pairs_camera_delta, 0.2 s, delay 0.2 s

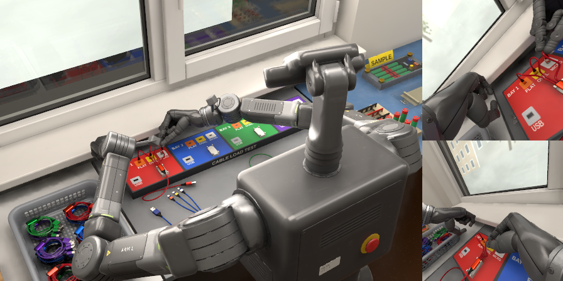R -144 -1 1603, -61 79 -8, -75 -55 37, 0, tips 15 38 126, 17 51 125, 6 44 68, -10 41 60, -22 41 55. L -284 67 1568, -15 66 74, 38 73 -57, 5, tips 18 -32 106, 18 -62 108, 6 -44 74, -10 -40 66, -21 -39 60. Base. Camera 1160, 0 -75 -67

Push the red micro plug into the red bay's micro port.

R: position x=+3 y=+0 z=+0 grip=+1 thumb thumb_x=+1 thumb_y=+11 thumb_z=-3 index index_x=+1 index_y=-6 index_z=-2 middle middle_x=+0 middle_y=+0 middle_z=-1 ring ring_x=+0 ring_y=+0 ring_z=+0 little little_x=+0 little_y=+0 little_z=+0 | L: position x=+0 y=+0 z=+0 grip=-1 thumb thumb_x=+0 thumb_y=+0 thumb_z=+0 index index_x=+0 index_y=+0 index_z=+0 middle middle_x=+0 middle_y=+0 middle_z=+0 ring ring_x=+0 ring_y=+0 ring_z=-1 little little_x=+0 little_y=+0 little_z=+0 | base forward=+0 left=+0 turn_left=+0.0
